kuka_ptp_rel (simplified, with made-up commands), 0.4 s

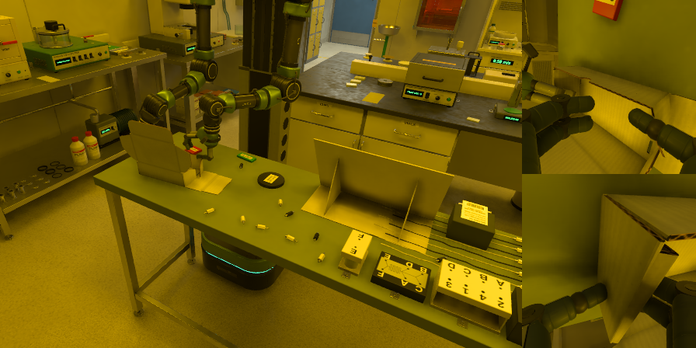R joints -2 -5 90 -21 -59 -87, 518 -187 877, 33 38 -86, -31 91 28, 5, tips 0 -9 127, 12 14 130, -12 11 130. L joints -24 -2 97 1 -94 -58, 430 -24 934, 9 -66 -75, -10 74 -66, 34, tips 0 29 132, 12 -23 130, -12 -23 130. Torso joints 793. Base. Camera 1391 813 1608, -75 -41 -52, -50 87 4

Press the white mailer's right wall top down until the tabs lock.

R: GRIP(0.0)
L: PTP_REL {A1 3.16, A2 5.35, A3 -4.91, A4 -3.91, A5 6.70, A6 -3.55}
L: GRIP(31.0)
L: SET_thumb({thumb_x 0.0, thumb_y -7.9, thumb_z -3.3})
